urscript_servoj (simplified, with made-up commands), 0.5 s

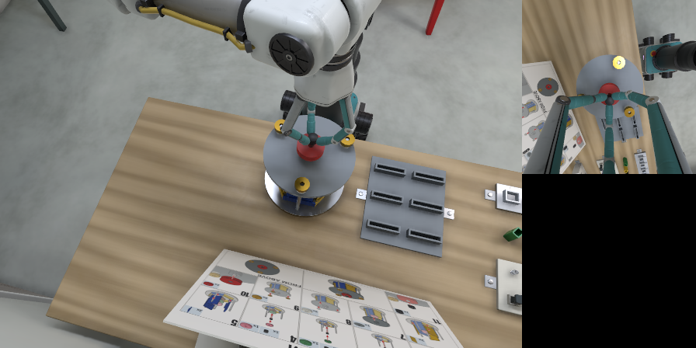R joints 103 22 -84 98 -82 97 115, 460 34 194, 1 0 -100, -79 62 0, 13, tips 0 -11 199, 11 6 199, -13 8 199. Torso joints 292. Camera 782 75 738, -37 -17 -91, -35 94 -3
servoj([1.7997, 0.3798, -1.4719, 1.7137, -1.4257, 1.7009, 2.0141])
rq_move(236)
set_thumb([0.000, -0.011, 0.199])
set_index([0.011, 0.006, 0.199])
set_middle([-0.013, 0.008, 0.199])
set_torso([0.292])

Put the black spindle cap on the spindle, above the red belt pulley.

servoj([1.7796, 0.3835, -1.4845, 1.7244, -1.4464, 1.6836, 2.0173])
rq_move(255)
set_thumb([0.000, -0.001, 0.195])
set_index([-0.002, -0.001, 0.193])
set_middle([0.001, 0.000, 0.194])
